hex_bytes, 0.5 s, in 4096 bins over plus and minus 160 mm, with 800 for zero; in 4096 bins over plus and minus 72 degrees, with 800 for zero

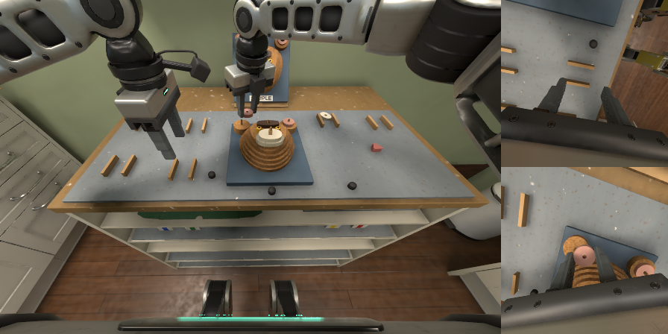R -9 262 432, -8 99 13, 85 0 53, 32. L -159 233 263, 0 100 0, -1 0 -100, 58. Base. Head 0 50. Camera 351, 0 77 64, 100 0 0

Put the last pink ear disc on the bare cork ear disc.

82073A85A7F57FC813CC0800800800800800800798800800800800800
